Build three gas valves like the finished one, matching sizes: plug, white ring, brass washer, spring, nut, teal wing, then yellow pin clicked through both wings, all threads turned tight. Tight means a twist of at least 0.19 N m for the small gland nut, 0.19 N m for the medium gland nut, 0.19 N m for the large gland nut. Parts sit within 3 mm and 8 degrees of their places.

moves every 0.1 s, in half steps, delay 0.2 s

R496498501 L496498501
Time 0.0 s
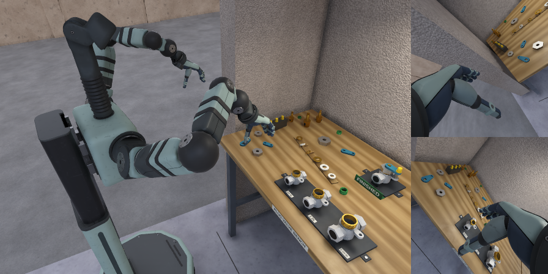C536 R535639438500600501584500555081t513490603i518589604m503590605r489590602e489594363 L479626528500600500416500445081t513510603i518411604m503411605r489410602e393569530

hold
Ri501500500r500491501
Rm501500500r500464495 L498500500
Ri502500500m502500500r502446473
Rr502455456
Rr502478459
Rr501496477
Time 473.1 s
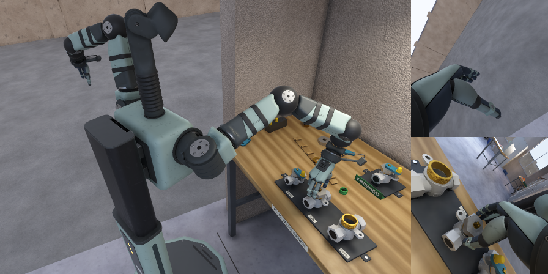C536 R586684413500600500422500438056t512504605i520573605m505572605r491533555e552602430 L349625552498600502541502409081t513510603i518411604m503411605r489410602e415556497

Rt500499500i499500500m500499500
Rt500501500i499500500
hold
R498500500m500501500
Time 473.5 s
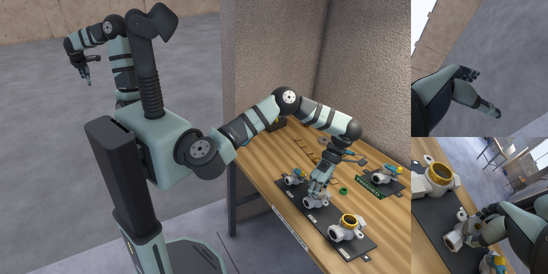C536 R587684412500600500421500438052t512506605i519572605m505571605r491533555e552602430 L349624552498600502541502409081t513510603i518411604m503411605r489410602e415556497

Ri501500500
hold
hold
R498500498500496500500m500499500
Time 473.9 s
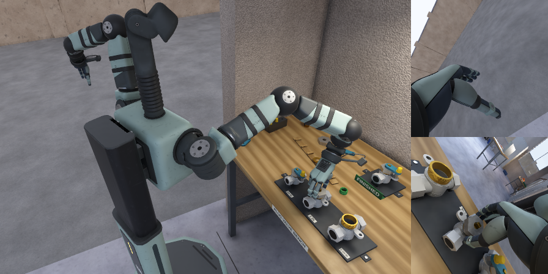C536 R587684412500600500421500438052t512507605i520571605m505571605r491533555e552602430 L349624552498600502541503409081t513510603i518411604m503411605r489410602e415556497

R498502500500492498500t500503500i500496500m500495500
Rt500504500
Ri500495500m500495500
Rt500504500i500495500m500495500
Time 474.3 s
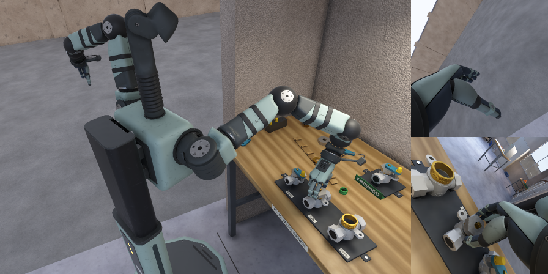C536 R587685413501600500424500436047t513509605i520569606m505568605r491533555e551603433 L349624552498600502541503409081t513510603i518411604m503411605r489410602e415556497

Rt500504500i500495500m500495500
Rt500504500i500495500m500500499
R500500498502506500500t500505499m500497499
R499502496502544502500t502521496i499490498m500490497r500501498
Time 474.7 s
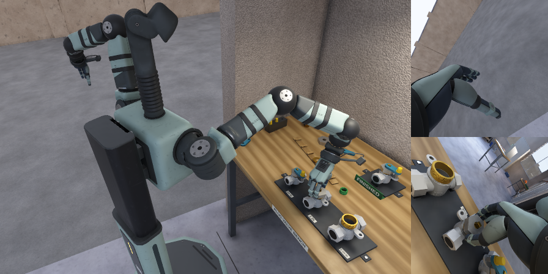C536 R587685412501600500423500436041t512512605i520565606m505565605r491533555e551603433 L349624552498600502541503409081t513510603i518411604m503411605r489410602e415556497

R497502496502586502500t503534489i498483495m499482494r500500497e547470361
R497502496502606502500t504538486i497480494m499481493
R496502499502610502500t505539485i497479494m499480493r500500498
R496500499500612500500m500481494r500500498
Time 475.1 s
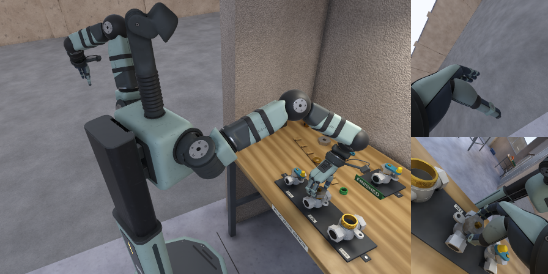C536 R587685412500600500402501481037t511514604i520563605m505563604r491534553e558599410 L349624552498600502541502409081t513510603i518411604m503411605r489410602e415556497

R496502499500610500500t507538485r500500498
R494502499500608500500i498480495r500500498
R494502499500608500500
R493504497500610502500r500501498
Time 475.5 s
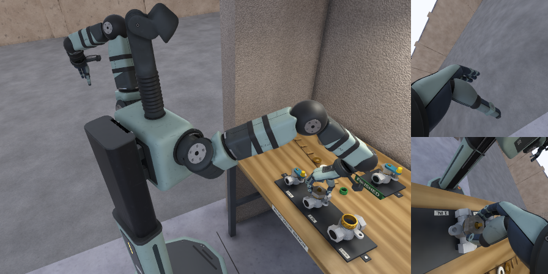C536 R587684413501600500425501566036t511513604i520562605m505562605r491534550e557593390 L350624552498600502541503409081t513510603i518411604m503411605r489410602e416556497

R493504497500610500500e463456445
R491504497500610500500
R491504497500610500500t508540485m500483494r500501498
R491504497498610500500e465458493
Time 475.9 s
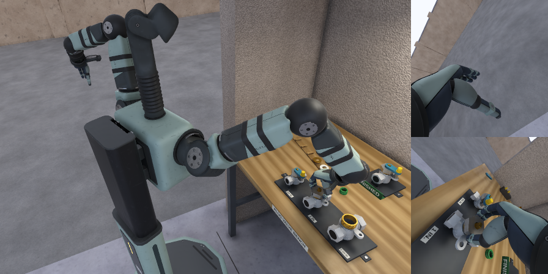C536 R588684412500600501496499600036t509513604i520562605m505562605r491535549e550584378 L350624551498600502541503409081t513510603i518411604m503411605r489410602e416556497

R491504497498612500500e472458527
R491504497498610500500e477462544
R491504497498610500500e479466556
R491502495498600498500e483472572
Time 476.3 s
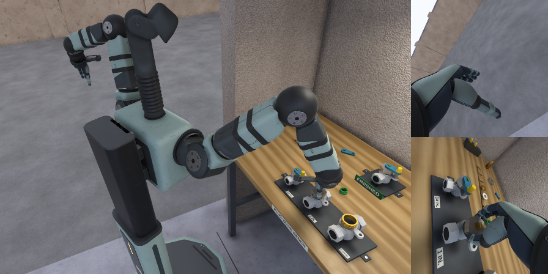C536 R588684412500600500562500579036t509513604i520562605m505562605r491536547e543576381 L350624551498600502541503409081t513510603i518411604m503411605r489410602e416556497

R491502495500590498500t511540485m500481493r500501500e486476593
R491500495500586498500e486484618
R493498497498586500500e479494633
R494498499498586500500t508538485i497478494
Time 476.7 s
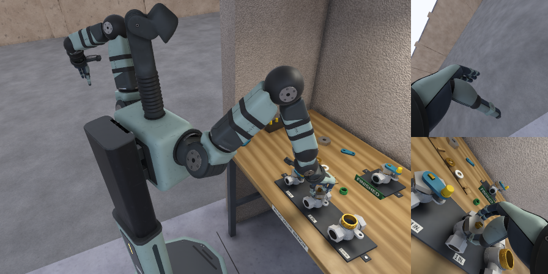C536 R587684412500600501599500514036t513515604i520564605m505563605r491536547e539570399 L350624551498600502541503409081t513510603i518411604m503411605r489410602e416556497

R494496499500592498500
R496496501500598498500
R498496500500602498500t503537486
R500494500500606498500
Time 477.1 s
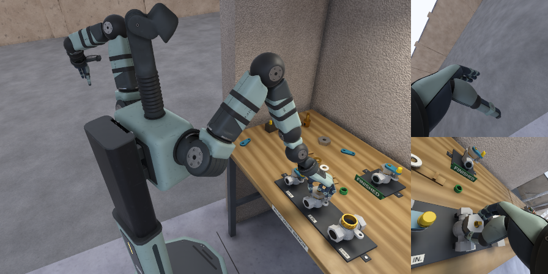C536 R587685412499600501586501449036t516515604i519565606m505563605r491536547e534573423 L349624552498600502541503409081t513510603i518411604m503411605r489410602e416556497

R500494500498610498500
R500494500498612498500t501537485
R500494500500612498500
R502496498500610498500
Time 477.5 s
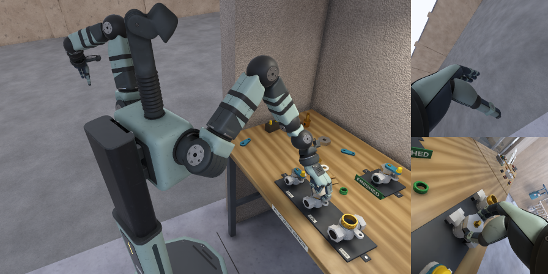C536 R586685413500600501523501403036t516515604i519564606m505562605r491536547e537580430 L349624552498600502541503409081t513510603i518411604m503411605r489410602e416556497

R500496498500610500500
R500496498500610500500
R500496498500608500500t501538486
R497496496500608500500
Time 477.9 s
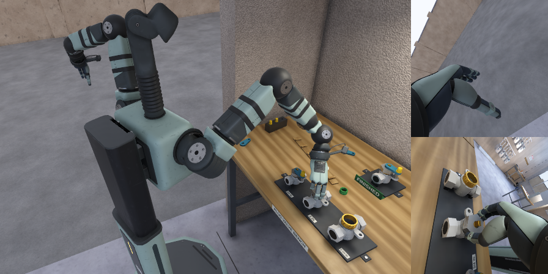C536 R587685413500600500446500416036t515515604i519564606m505562605r491536547e547588425 L349624552498600502541502409081t513510603i518411604m503411605r489410602e415556497

R497496496500582500500
R497496496500538500500t502537487i499480495m500483494
Rt501519496i500490498m500491497
R496496499500500500500t502500500i500501500m500499500
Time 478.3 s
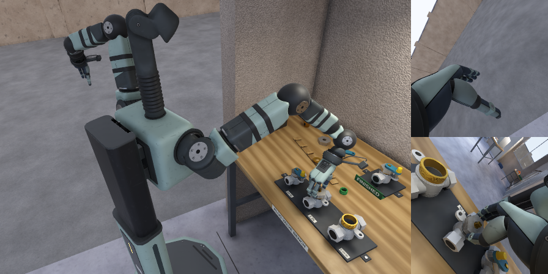C536 R587685412500600500413500450036t511514604i520563606m505562605r491536547e555594415 L350624551498600502541503409081t513510603i518411604m503411605r489410602e415556497

Rm500501500
Rt502500500i499502500
Ri499502500m500501500
Rt501501500i499502500m500501500
